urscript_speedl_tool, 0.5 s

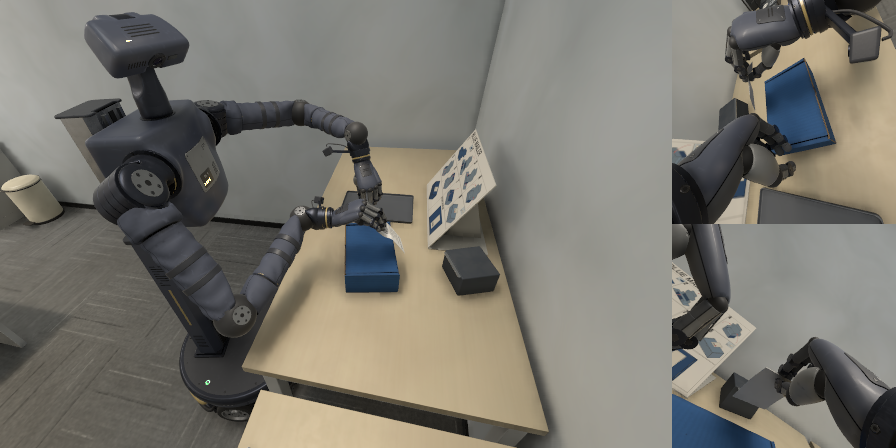R 96 530 669, 82 56 -11, 56 -83 -2, 0, tips 16 41 123, 21 52 125, 5 54 125, -13 50 121, -27 51 109. L 58 570 842, 0 98 18, -29 -17 94, 15, tips 15 -32 124, 21 -61 125, 4 -62 125, -12 -62 122, -27 -65 109. Base. Camera 721, -4 62 79, 100 6 0

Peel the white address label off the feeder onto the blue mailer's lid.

speedl(in_tool([0.013, -0.039, -0.039, -0.06, -0.02, 0.00]), a=5) # right
rq_move(255) # right
set_thumb([0.000, 0.000, 0.000]) # right
set_index([0.000, 0.000, 0.000]) # right
set_middle([0.000, 0.000, 0.000]) # right
set_ring([0.000, 0.000, 0.000]) # right
set_little([0.000, 0.000, 0.000]) # right
speedl(in_tool([-0.001, 0.000, -0.001, 0.00, 0.00, 0.00]), a=5) # left
rq_move(213) # left
set_thumb([0.000, 0.000, 0.000]) # left
set_index([0.000, 0.000, 0.000]) # left
set_middle([0.000, 0.000, 0.000]) # left
set_ring([0.000, 0.000, 0.000]) # left
set_little([0.000, 0.000, 0.000]) # left
set_base([0.000, 0.000, 0.000])
